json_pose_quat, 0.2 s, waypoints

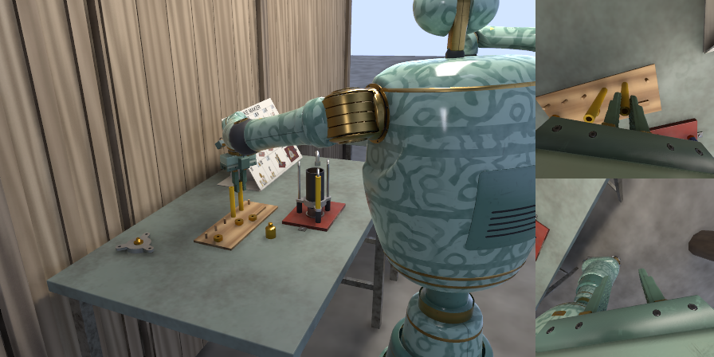R 421 -327 333, -1 0 -100, 17 -99 0, 48. L 602 360 91, 1 1 -100, 30 -95 0, 15. Base. Camera -775 661 654, 90 -26 -36, -29 -96 -4
{"right": {"position": [0.421, -0.327, 0.333], "rotation": [0.001, -0.997, -0.083, 0.003], "gripper": 0.048}, "left": {"position": [0.602, 0.360, 0.091], "rotation": [0.003, -0.988, -0.154, -0.003], "gripper": 0.015}, "base": [0.000, 0.000, 0.000]}

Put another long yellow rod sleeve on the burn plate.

{"left": {"position": [0.602, 0.359, 0.107], "rotation": [0.002, -0.988, -0.154, -0.003], "gripper": 0.012}}
